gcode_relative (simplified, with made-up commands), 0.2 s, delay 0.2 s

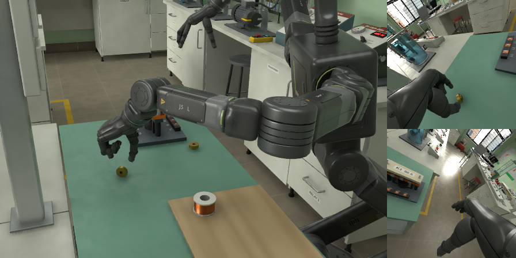R 415 -286 219, 0 0 -100, 100 0 0, 96, tips 15 -12 123, 21 106 124, 4 106 125, -13 107 122, -28 104 102. L 607 241 62, -4 -15 -99, -96 26 0, 24, tips 16 -20 124, 15 -74 125, 6 -44 74, -10 -40 66, -22 -39 59. Base. Camera 436 1139 556, -1 -91 -42, -100 0 2

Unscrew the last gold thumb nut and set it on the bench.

T2 G91 G1 X1.9 Y5.9 Z-2.9 A-7.1 B1.8 C-0.1 S24.2
